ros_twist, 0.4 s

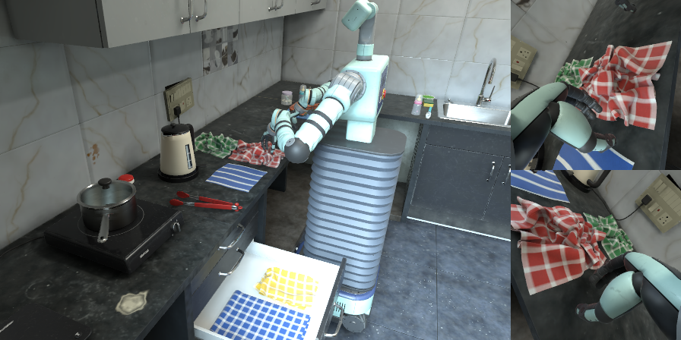R 348 -107 920, 0 0 -100, 92 39 0, 35, tips 13 15 104, 18 63 106, 3 63 105. L 351 157 919, 0 0 -100, -82 57 0, 36, tips 12 -15 105, 18 -63 105, 3 -63 105. Base. Camera -199 1626 1597, 34 -82 -45, -92 -40 2

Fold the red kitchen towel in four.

right_twist: {linear: {x: -0.042, y: 0.101, z: -0.062}, angular: {x: -0.01, y: -0.01, z: 0.12}}
right_gripper: {position: 0.035}
right_thumb: {thumb_x: 0.000, thumb_y: 0.000, thumb_z: 0.000}
right_index: {index_x: 0.000, index_y: 0.000, index_z: 0.000}
right_middle: {middle_x: 0.000, middle_y: 0.000, middle_z: 0.000}
left_twist: {linear: {x: -0.040, y: -0.072, z: -0.061}, angular: {x: 0.00, y: 0.00, z: 0.03}}
left_gripper: {position: 0.035}
left_thumb: {thumb_x: 0.000, thumb_y: 0.000, thumb_z: 0.000}
left_index: {index_x: 0.000, index_y: 0.000, index_z: 0.000}
left_middle: {middle_x: 0.000, middle_y: 0.000, middle_z: 0.000}
cmd_vel: {linear: {x: 0.000, y: 0.000}, angular: {z: 0.000}}
